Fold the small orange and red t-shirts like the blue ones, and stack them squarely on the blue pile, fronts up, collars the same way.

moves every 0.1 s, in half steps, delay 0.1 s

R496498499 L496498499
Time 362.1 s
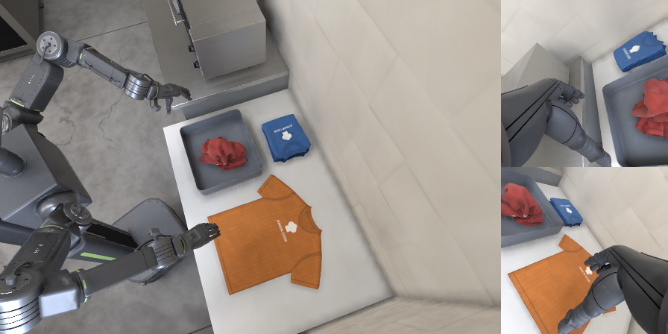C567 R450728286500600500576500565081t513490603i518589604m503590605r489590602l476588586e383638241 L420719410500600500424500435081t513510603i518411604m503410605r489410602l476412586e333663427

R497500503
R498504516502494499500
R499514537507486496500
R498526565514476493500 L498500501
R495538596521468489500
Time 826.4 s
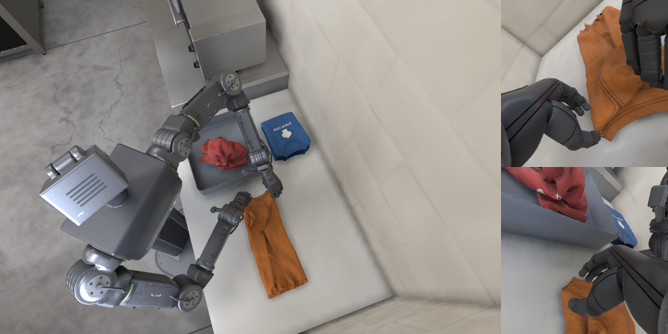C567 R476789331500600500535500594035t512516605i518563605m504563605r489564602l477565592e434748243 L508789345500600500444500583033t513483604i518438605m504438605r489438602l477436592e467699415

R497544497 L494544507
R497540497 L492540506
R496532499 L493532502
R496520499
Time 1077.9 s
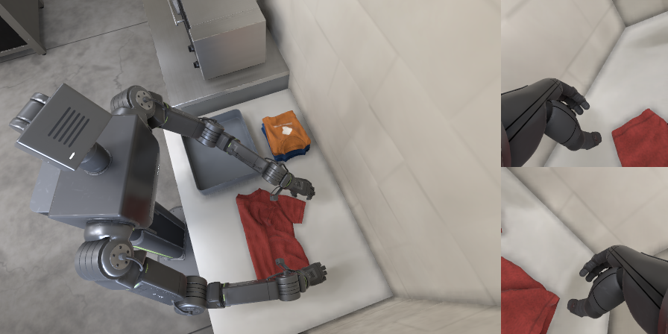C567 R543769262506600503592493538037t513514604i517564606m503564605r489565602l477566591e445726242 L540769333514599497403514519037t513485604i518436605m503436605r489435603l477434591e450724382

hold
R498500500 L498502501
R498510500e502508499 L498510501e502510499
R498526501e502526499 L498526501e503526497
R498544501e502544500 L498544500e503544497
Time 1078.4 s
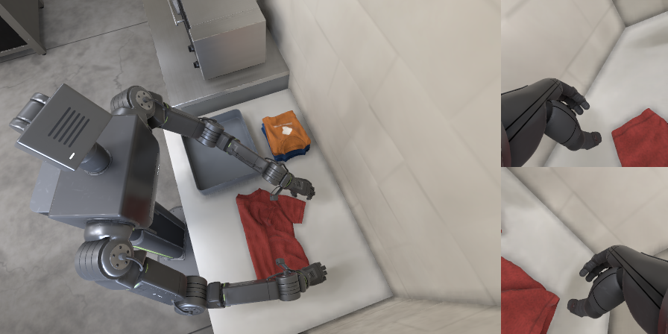C567 R543770262506600503592493538037t513514604i517564606m503564605r489565602l477566591e445726242 L540770333514599497403514519037t513485604i518436605m503436605r489435603l477434591e450724382

R498558501e503554503 L498560500e503554497
R498566500e503558505 L498566500e501558496
R498562500e503558503 L498562501e501558496
R498550501e502556500 L498548501e502556500
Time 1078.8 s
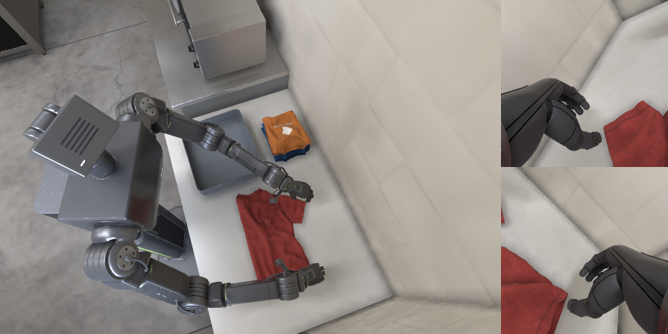C567 R543779262506600503592493538037t513514604i517564606m503564605r489565602l477566591e445734242 L540779333514599497403514519037t513485604i518436605m503436605r489435603l477434591e450732382

Re502540499 L498528501e504540501
R498512501 Le504522501
hold
hold
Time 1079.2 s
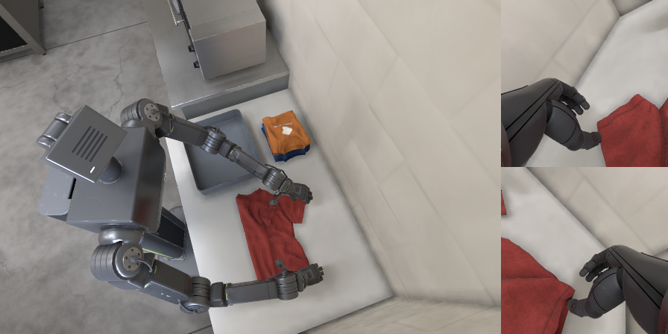C567 R543784262506600503592493538037t513514604i517564606m503564605r489565602l477566591e445741242 L540784333514599497403514519037t513485604i518436605m503436605r489435603l477434591e450739382

hold
R505504503498502501500 L498506501501500502500
R513508505 L499514504502500507500
R524518510497502505500 L501524504503500511500
R530526511496500507500 L502534507502500515500
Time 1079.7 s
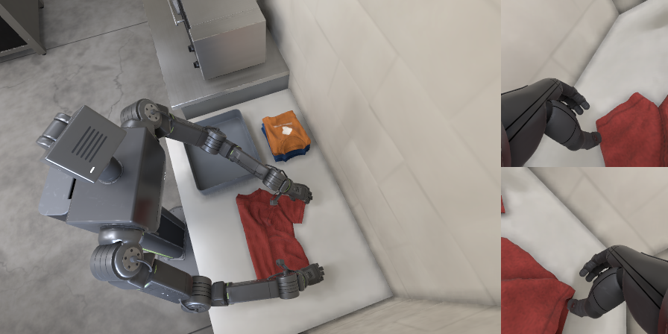C567 R544785263506600502592494538037t513514604i517564606m503564605r489565602l477566591e446741243 L540785333512599498403512519037t513485604i518436605m503436605r489435603l477434591e450739382

R530534511496500507500 L502540507504500517500
R524542510496500507500 L503544505503498519500
R515546506497500505500 L501546504
R508548502 L498544501
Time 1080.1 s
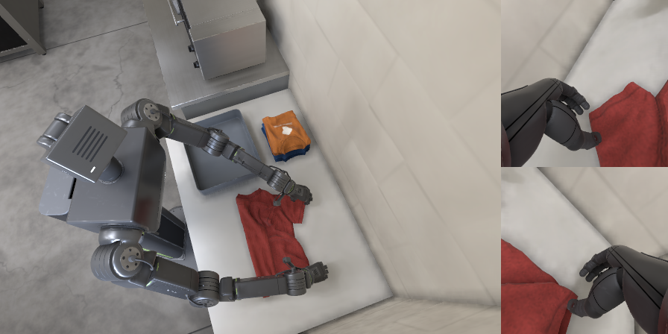C567 R548791264501600501593499538037t513514604i517564606m503564605r489565602l477566591e453738246 L540792334503600500402503519037t513485604i518436605m503436605r489435603l477434591e453738379

R500544502 L498536501
R498534500 L498528501
R496522501
hold
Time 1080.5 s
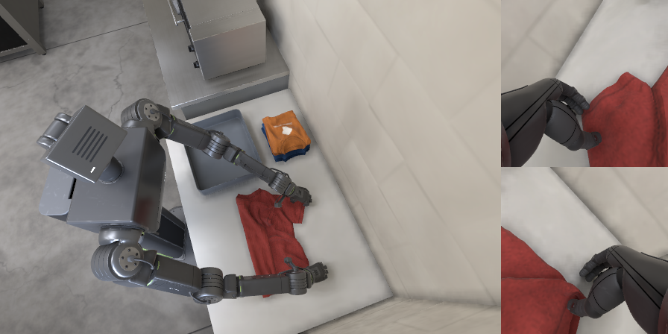C567 R549798264500600500593500538037t513514604i517564606m503564605r489565602l477566591e456736249 L540798334500600500402500518037t513485604i518436605m503436605r489435603l477434591e454737376

R498504501
hold
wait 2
Rt500505500i500495500m500495500r500495500l500494500 Lt500495500i500504500m500505500r500506500l500506500
hold
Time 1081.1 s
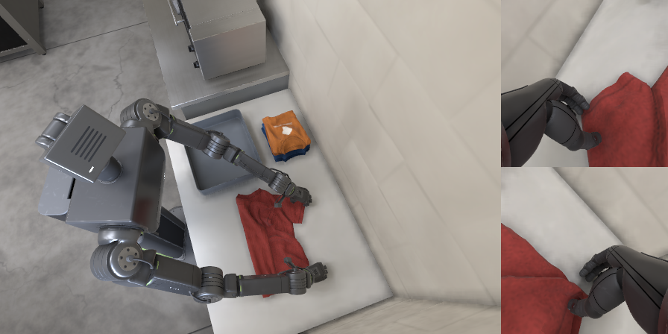C567 R549798264500600500593500538037t512515604i517564606m503564605r489565602l477566591e457736250 L540798334501600500402501518037t512486604i517436605m503436605r489435603l477434591e454737376

Ri500494500m500495500r500495500l500494500 Lt500495500i500505500m500505500r500506500l500506500
Rt500504500i500494500m500495500r500495500l500495500 Lt500495500i500504500m500505500r500506500l500505500
Rt500504500i500494500m500495500r500495500l500495500 Li500504500m500505500r500506500l500505500
Ri500494500m500495500r500495500l500495500 Lt500495500i500504500m500505500r500506500l500505500
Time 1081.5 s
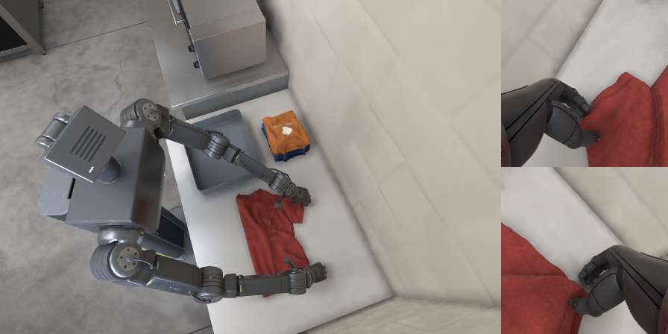C567 R549798264500600500593500538027t512518604i517558606m503558605r489558602l476559591e457736250 L540798334501600500402501518028t512481605i517441605m503442605r489442603l477441592e454737376

Rt501504500i500494500m500495500r500495500l500495500 Lt500495500i500504500m500505500r500506499l500505500
Rt501504500i500494500m500495500r500495500l500495500 Lt500495500i500504500m500505500r500506499l500505500
Rt501505500i500494500m500495500r500495500l500495500 Lt501495500i500504500m500505500r500506500l500505500
Rt500505500i500494500m500495500r500494500l501495500 Lt501494500i500504500m500505500r500505500l500505500
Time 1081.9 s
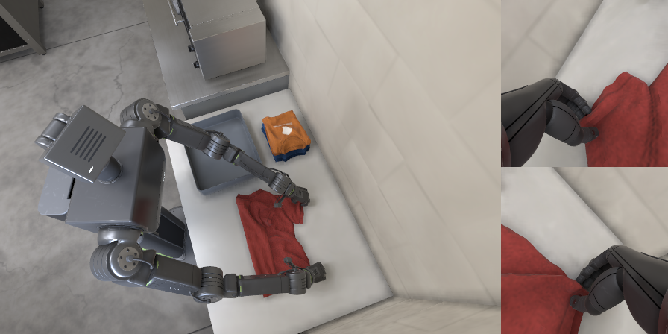C567 R549798264500600500593500538018t512520604i517550606m503552605r489552602l476552592e457736250 L540798334501600500402501518018t512477605i517446605m503448605r489450602l477447592e454737376

Rt500505500i500493499m500495500r500494500l501495500 Lt500494500i500504500m500505500r500505500l500505500
Rt500505500i500493499m500495500r501494500l500495500 Lt500494500i500504500m500505500r500505500l500505500
Rt500506500i500494499m500495500r501494500l500495500 Lt500494499i500504500m500505500r500505500l500505500
Rt500506500i500496499m500495500r500494500l500495500 L498506501t500493499i500504500m500505500r500505500l500505500
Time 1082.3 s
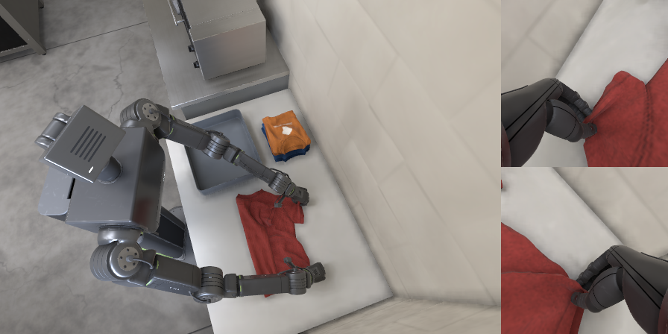C567 R549798264500600500593500538007t512525604i517542605m503546605r489545602l477546592e457736250 L540797334501600500402501518007t512472605i517451605m503454605r489456602l477454592e454737376

Rt501506500m500494500r500495500l500495500 Lt501493500i500505500m500505500l500505500
Rt501504499m500499499 Li500505500m500506500
Rt502513496i499494497m501497498 Lt501498499i500506499
Rt502521492i499489495m501494497 Li500507499m500502499
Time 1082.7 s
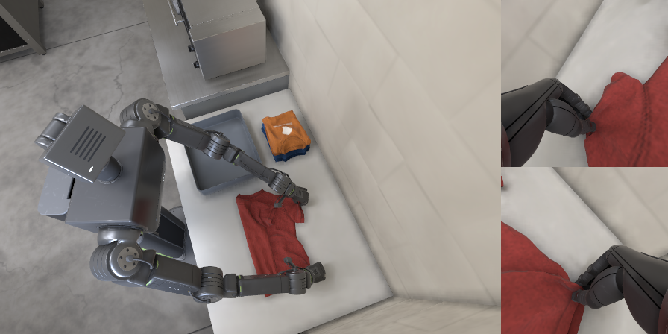C567 R549798264500600500593500538001t512527605i518540605m503542606r490538603l476540592e457736250 L540797334501600500402501518000t512469606i517455606m503458607r489461602l476460592e454737376

Rt503526489i498486493m501492496
Rt503525490 Lt501491498i500503499m501503499
Lt502482495i499506498m501506498
Lt503474490i499509495m501508496
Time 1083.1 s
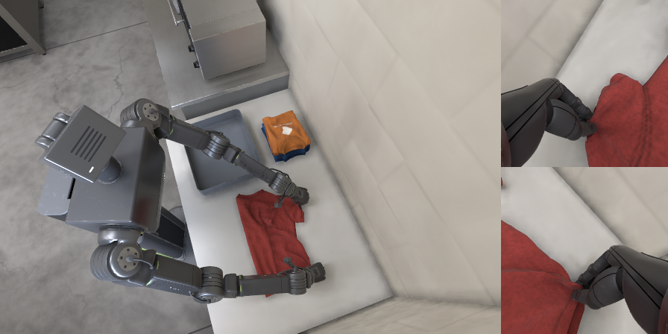C567 R549798264500600500593500538000t513528605i518541605m504541606r490538603l477540592e457736250 L541797334501600500402501518000t512471605i518458605m503459606r489461602l477460592e454737376

Lt503471488i499512495m501509496
Li499513494m501509495
hold
hold
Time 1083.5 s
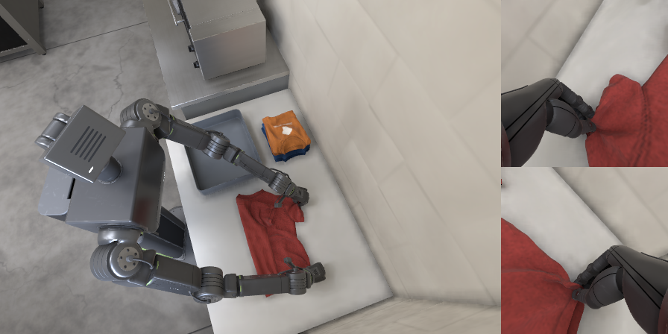C567 R549798264500600500593500538000t513529605i519540605m505542606r490538603l477540592e457736250 L540797334501600500402501518000t512469605i521459605m504459606r489461602l477460592e454737376

R496502501 Lt504472488
hold
R494502501
hold
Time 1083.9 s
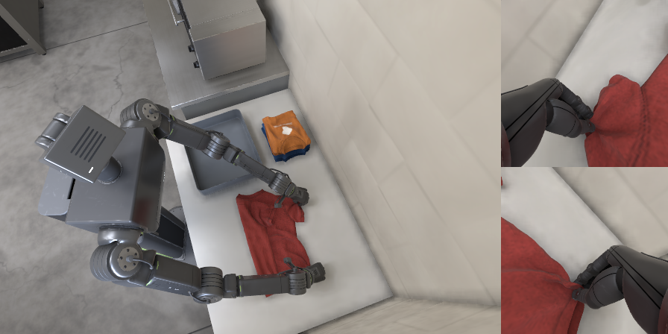C567 R549798264500600500593500538000t513529605i519541605m505542606r490538603l477540592e456736249 L540797334501600500402501518000t511469605i518458605m502459606r489461602l477460592e454737376

hold
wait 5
R498500500 L497502503
R498496500 L499498506
R500490498 L498492508
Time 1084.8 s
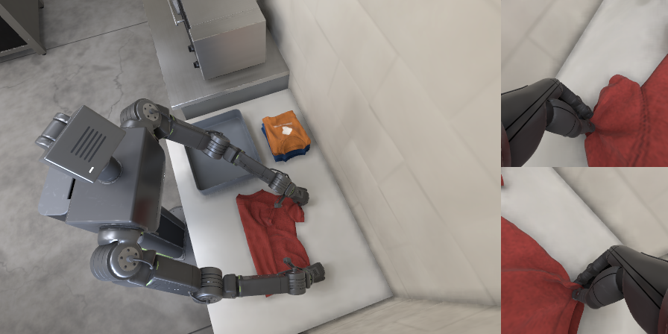C567 R549798264500600500593500538000t513529605i519541605m505542606r490538603l477540592e456736249 L540797334501600500402501518000t511469605i518458605m502459606r489461602l477460592e454737376

R505484495 L500486510499500498500
R510482494 L501482513499500494500
R512482493 L501480515498498491500
R513484491 L502484517500496492500
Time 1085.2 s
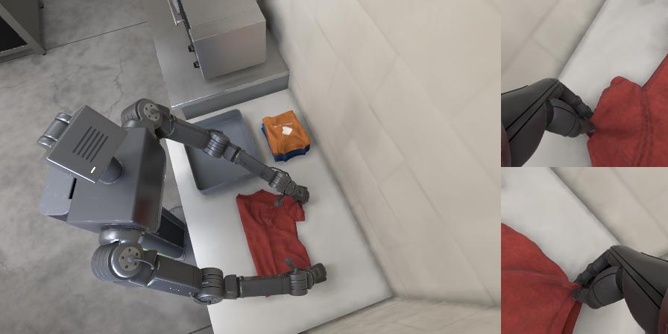C567 R550796263500600500593500538000t513529605i519541605m505542606r490538603l477540592e456736249 L541796335502600500402502518000t511468605i518458605m502459606r489461602l477460592e453738377

R515488491 L503486519498494491500
R513492491 L504490517
R510494492 L502494515499496496500
L502496511
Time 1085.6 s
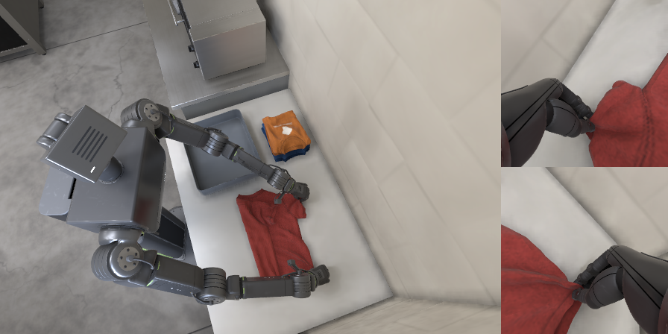C567 R552795262500600500593500538000t513529605i519541605m505542606r490538603l477540592e459734249 L542794338506600499401506516000t511468605i518458605m502459606r489461602l477460592e452738380

hold
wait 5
R498498501 L496498499
hold
hold
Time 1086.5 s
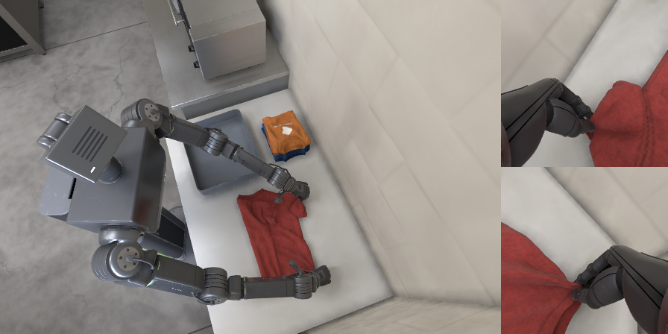C567 R553795261500600500593500538000t513529605i519541605m505542606r490538603l477540592e460733249 L542793339507600500401507515000t511468605i518458605m502459606r489461602l477460592e452738380

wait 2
R496494501 L496488501
R496492499 L494478501
R494486499 L488462499
R493484496500498500500 L482450498
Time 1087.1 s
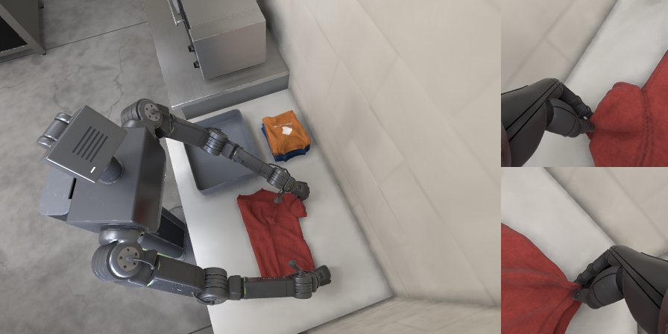C567 R553794261500600500593500538000t513529605i519541605m505542606r490538603l477540592e460733249 L542792339507600499401507515000t511468605i518458605m502459606r489461602l477460592e451738381

R491480496 L476442496
R489480495500496500500 L470442495e491500527
R487480495 L465444491500502498500e489500526
R483482494 L460448488
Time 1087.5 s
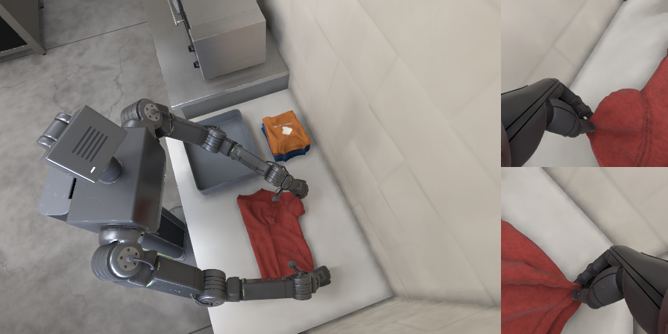C567 R552792261500600500592500539000t513529605i519541605m505542606r490538603l477540592e458734247 L539784338507600499401507515000t511468605i518458605m502459606r489461602l477460592e450739384

R481482493500498498500 L454452487499502498500
R479484493 L450458486499502498500
R479486493501498496500 L446466485
R477488492501496496500 L443472482499504498500
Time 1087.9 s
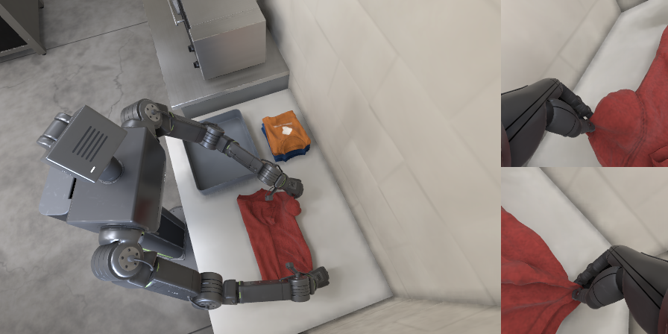C567 R550789260501600500592499540000t513529605i519541605m505542606r490538603l477540592e455736245 L532777336508600499402508516000t511468605i518458605m502459606r489461602l477460592e447740388

R477490492 L441478481
R475492492 L439484481
R477494492502498499500 L437488480500502498500
R475496492502498499500 L437494478500502498500
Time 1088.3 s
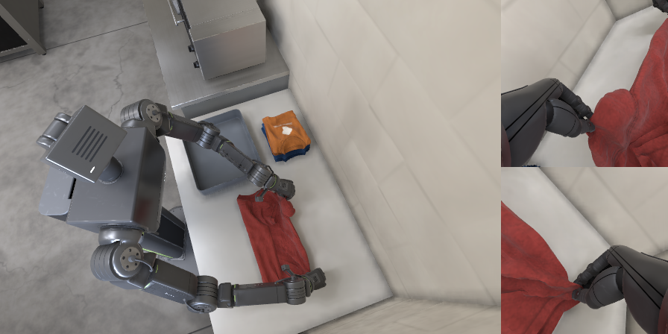C567 R547788258503600500591498541000t513529605i519541605m505542606r490538603l477540592e451738242 L524773333509600498402510517000t511468605i518458605m502459606r489461602l477460592e442742390

R475496492 L437500478
R473500491500496498500 L439506479
R473502491500496498500 L441516481
R475506494501496496500 L441522481
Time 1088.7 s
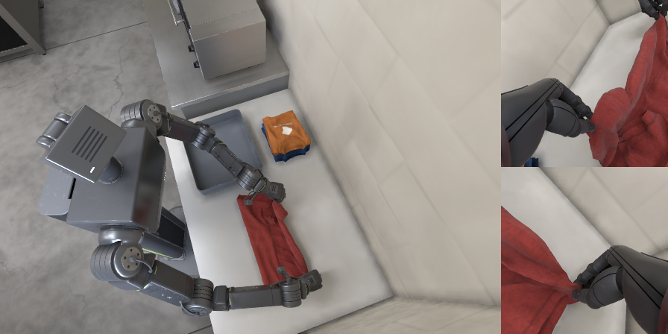C567 R543787257503600501591497542000t513529605i519541605m505542606r490538603l477540592e448739240 L514773330510599499402511518000t511468605i518458605m502459606r489461602l477460592e437744390

R475508494 L445528482
R475508494501498496500 L445532480
R475510492502498499500 L450538484e469510501
R477512492502496499500 L454540485
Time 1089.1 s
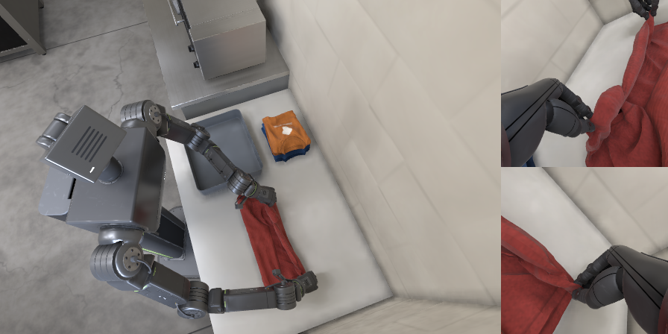C567 R539789256505600502590495544000t513529605i519541605m505542606r490538603l477540592e443741238 L505777327510599499402510518000t511468605i518458605m502459606r489461602l477460592e429747390

R481512493 L462538489
R486510497500498498500 L471532491
L481522495
R494502501
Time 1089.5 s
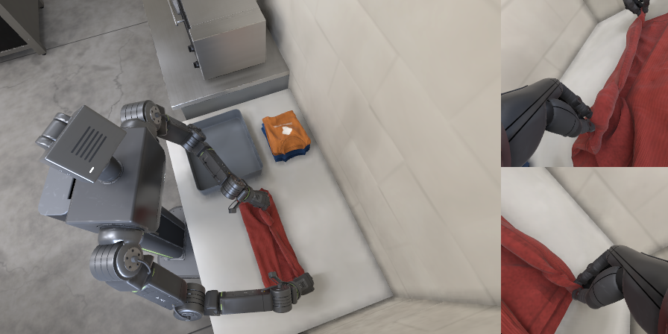C567 R536791255506600503589494545000t513529605i519541605m505542606r490538603l477540592e440742237 L499783324510599499402510518000t511468605i518458605m502459606r489461602l477460592e426748390

hold
hold
hold
R501496502 L507492504
R507496504 L517486506499500498500
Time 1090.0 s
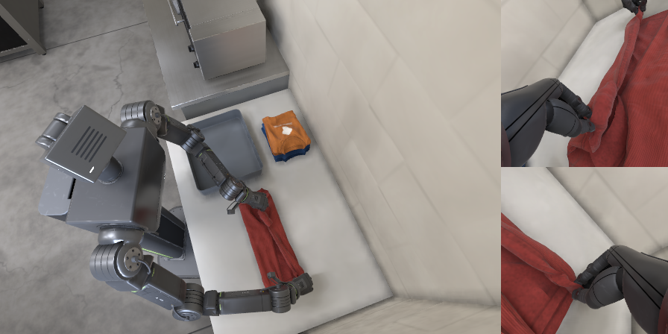C567 R536791255506600503589493545000t513529605i519541605m505542606r490538603l477540592e440742237 L499784324510599499402510518000t511468605i518458605m502459606r489461602l477460592e425749390

R513492507 L534476512499500496500
R518492509500502500500 L547472518
R520492509 L556476522499500494500
R522494510500504500500 L562482523499500494500
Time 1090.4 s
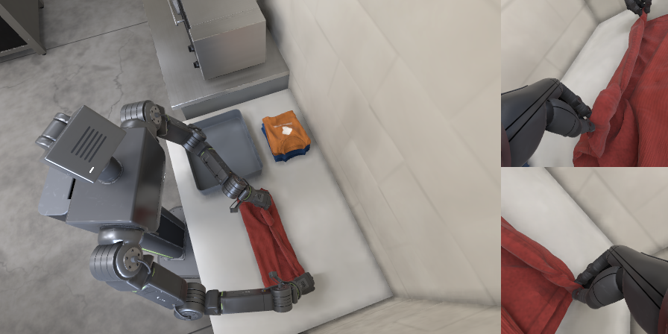C567 R538790255506600503589493545000t513529605i519541605m505542606r490538603l477540592e442742238 L503782326512599498402512518000t511468605i518458605m502459606r489461602l477460592e428748390

R523496508 L564490526498500493500
R520498509 L566496526498500493500
R520496509500502498500 L566502526
R520498509500504498500 L566504526499500494500
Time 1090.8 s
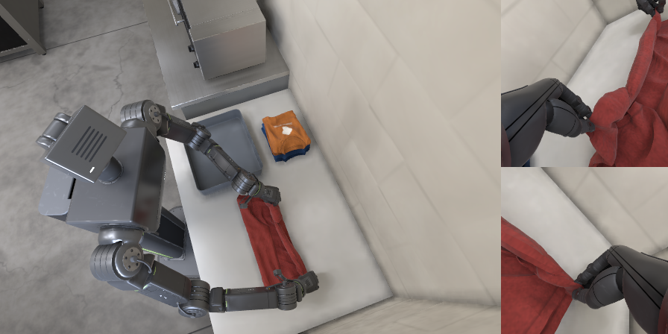C567 R542790256506600503590493543000t513529605i519541605m505542606r490538603l477540592e445740240 L513780329514599498403515518000t511468605i518458605m502459606r489461602l477460592e433746391

R520498509 L566510524
R520502509 L564516524
R520506509498502500500 L562524523
R520508509498502500500 L556530522
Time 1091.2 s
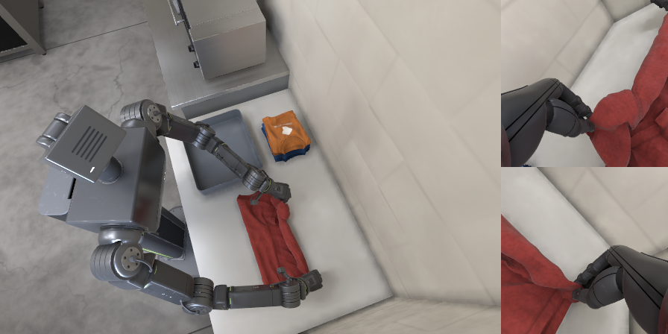C567 R546790258506600503591493542000t513529605i519541605m505542606r490538603l477540592e450739242 L525782333517599497403517518000t511468605i518458605m502459606r489461602l477460592e439743390

R517510508 L547532520e531486493
R513508507500502500500 L534528514
L520518509
hold
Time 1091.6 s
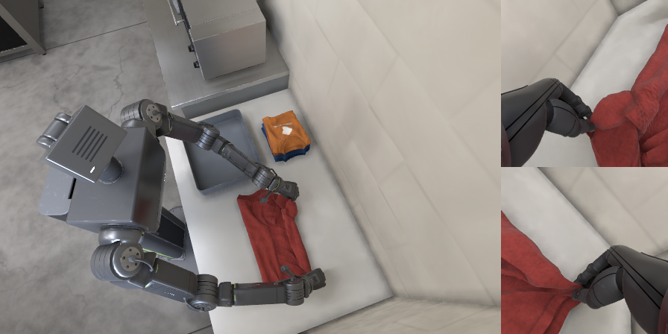C567 R548792259506600502591493541000t513529605i519541605m505542606r490538603l477540592e452738244 L532786336517599497403517518000t511468605i518458605m502459606r489461602l477460592e443742389

hold
hold
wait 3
R500500502 L503502503499500498500
R503502503500502498500 L509504504
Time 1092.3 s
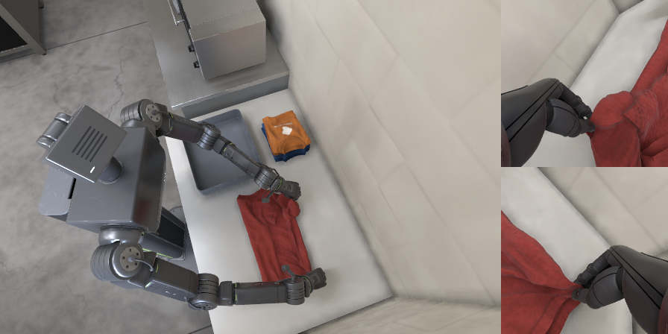C567 R549792259506600503591493541000t513529605i519541605m505542606r490538603l477540592e453738244 L533787337517599497403517518000t511468605i518458605m502459606r489461602l477460592e444741388

R507504506 L518510509499500496500
R511506507501504496500 L526514511499500494500
R513508507 L532516512498500491500
R511508507501502496500 L534516514498500491500
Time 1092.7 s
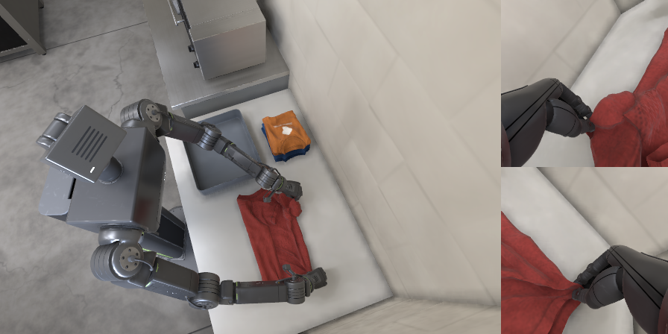C567 R550793260507600503591492540000t513529605i519541605m505542606r490538603l477540592e454737245 L536789337519598497403519518000t511468605i518458605m502459606r489461602l477460592e445741388

R509506506501502496500 L528514513498500491500
R507504506501500496500 L522512512
Li498513494
hold
